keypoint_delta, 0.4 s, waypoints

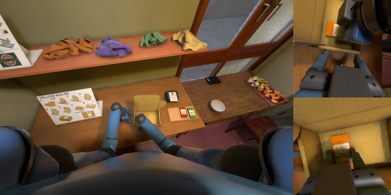R -40 890 355, 0 93 38, 100 0 0, 55. L -134 834 340, 38 93 1, 0 1 -100, 79. Base. Head 0 56. Camera 913, 0 83 56, 100 0 0

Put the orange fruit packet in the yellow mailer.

R501501502486500498514500498 L501502501499500493499502502 B500500500 E501500
